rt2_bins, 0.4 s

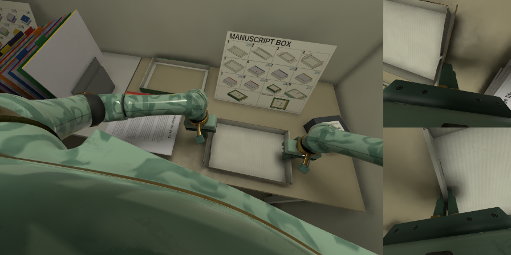R 427 -256 820, 1 0 -100, -20 98 0, 6. L 361 85 873, 4 -24 -97, -20 95 -25, 0. Base. Camera 89 26 1477, 41 18 -89, 41 -91 0

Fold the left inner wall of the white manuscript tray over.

0 128 128 127 125 127 128 255 133 102 133 168 136 129 255 128 128 128
